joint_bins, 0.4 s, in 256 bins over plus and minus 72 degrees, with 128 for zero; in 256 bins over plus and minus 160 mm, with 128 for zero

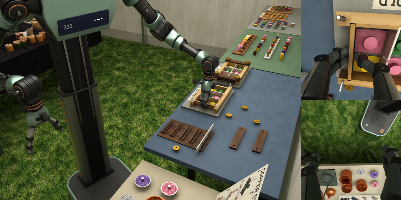R joints -28 33 132 29 -98 -91, 270 -309 192, 0 0 -100, -38 92 0, 126, tips 0 -75 146, 12 74 147, -12 74 147. L joints -2 38 66 47 -70 -86, 366 512 43, 2 -9 -100, -37 93 -9, 4, tips 0 11 145, 12 -9 147, -12 -10 147. Torso joints 931. Base. Camera 1168 -459 881, -67 50 -55, 62 79 -4

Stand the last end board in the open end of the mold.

128 128 128 128 128 128 255 128 128 128 128 128 128 128 128 128 124 133 137 132 124 134 19 128 132 128 128 124 128 128 124 128 128 128 128 128
